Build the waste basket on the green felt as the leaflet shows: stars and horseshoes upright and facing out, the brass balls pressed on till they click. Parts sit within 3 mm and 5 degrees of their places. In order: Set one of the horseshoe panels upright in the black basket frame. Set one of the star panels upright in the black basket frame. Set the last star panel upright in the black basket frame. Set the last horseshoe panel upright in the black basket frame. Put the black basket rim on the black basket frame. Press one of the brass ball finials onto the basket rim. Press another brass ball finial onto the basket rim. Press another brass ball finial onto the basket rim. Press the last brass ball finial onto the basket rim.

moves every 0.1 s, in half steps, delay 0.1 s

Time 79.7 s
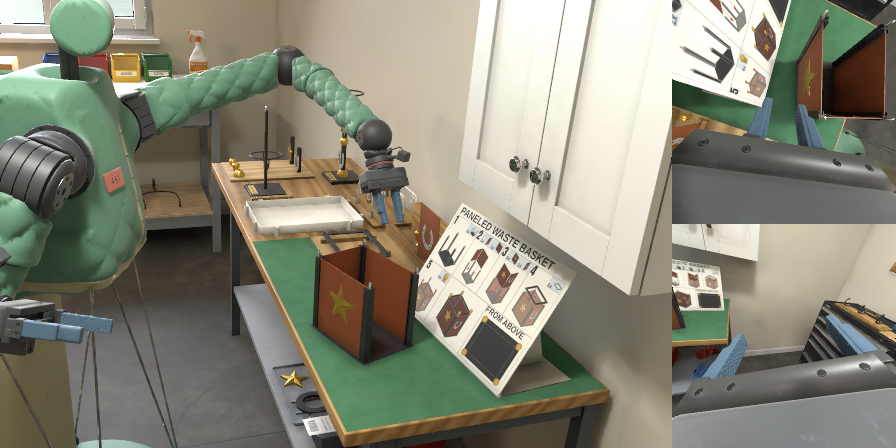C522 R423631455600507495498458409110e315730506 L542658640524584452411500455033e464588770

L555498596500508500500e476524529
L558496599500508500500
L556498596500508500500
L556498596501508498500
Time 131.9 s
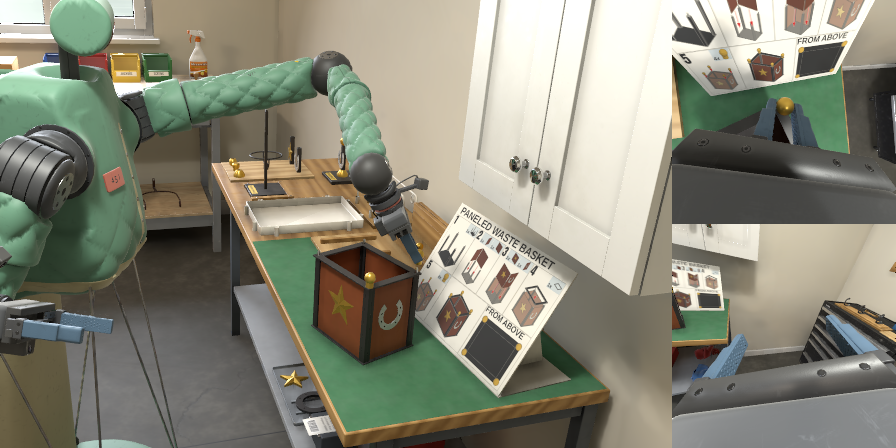C522 R423631455600507495498458409110e315730507 L550660591552585500501499400022e496582711

hold
hold
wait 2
L498498506
hold
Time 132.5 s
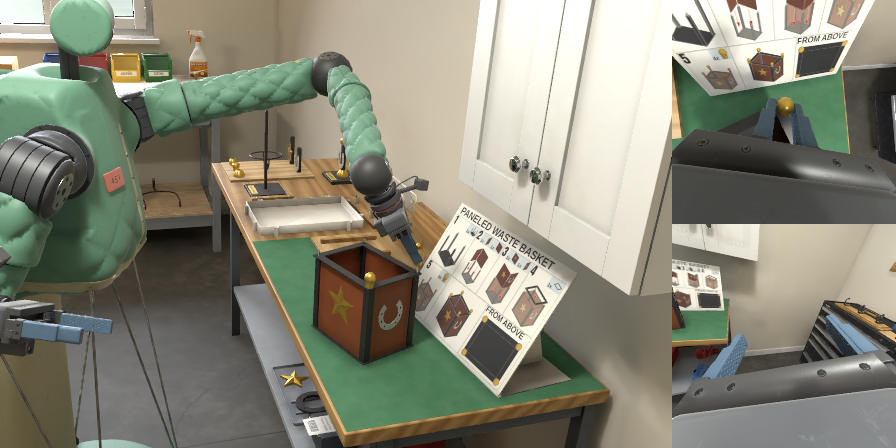C522 R423631455600507495498458409110e315730507 L550660591552585500501499400022e496582711

L498498506
L497496503
hold
hold
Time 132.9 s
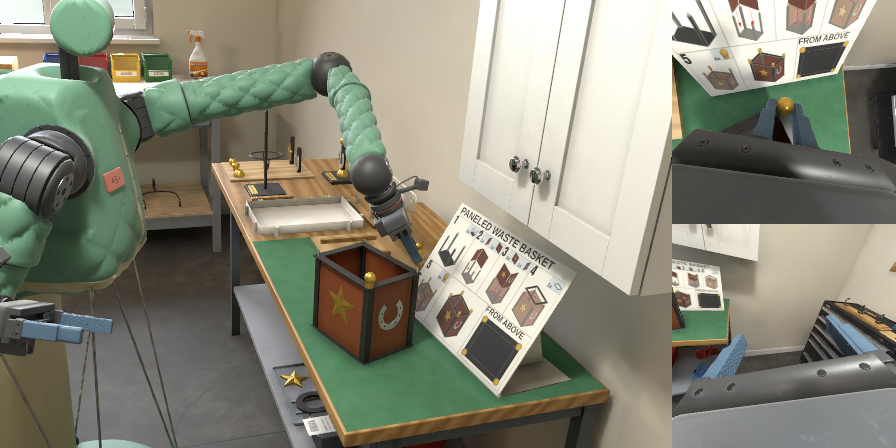C522 R423631455600507495498458409110e315730507 L550660592552585500501499400022e496582712

L498500501
L499504502
L499508504
L499508504
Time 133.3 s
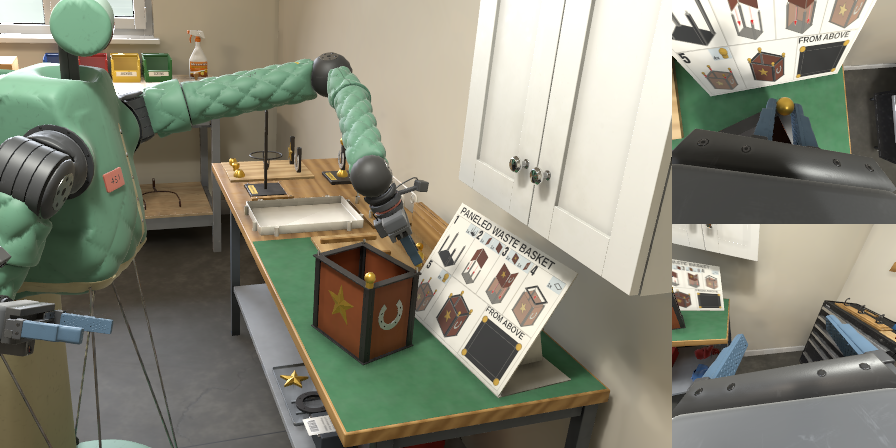C522 R423631455600507495498458409110e315730507 L551661592552585500501499400022e496583712

L497508503
L498508501
L498508501
L498508501
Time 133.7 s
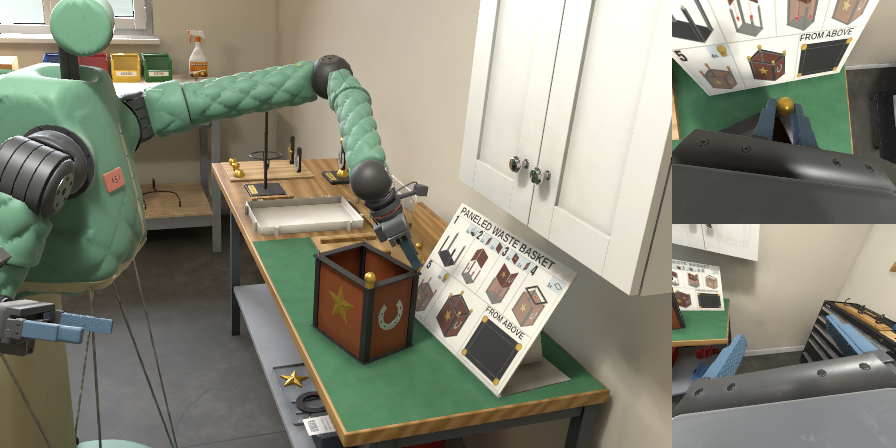C522 R423631455600507495498458409110e315730507 L550664592552585500501499400022e497584712

L498508501
L499508502
L499510504
L499514504
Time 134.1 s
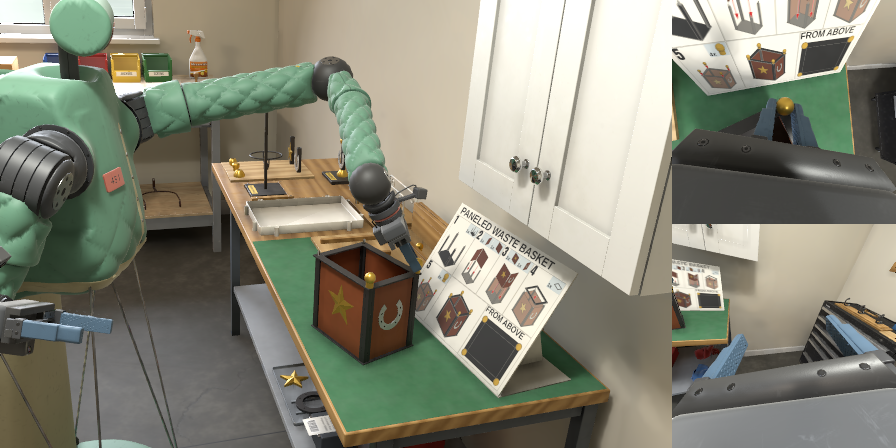C522 R422631455600507495498458409110e315730507 L550665592553585500501499400022e497585711

L499518504e504512493
L499520502e505510491
L499496502500500500500e503508497
L499496502499500502500e502510499
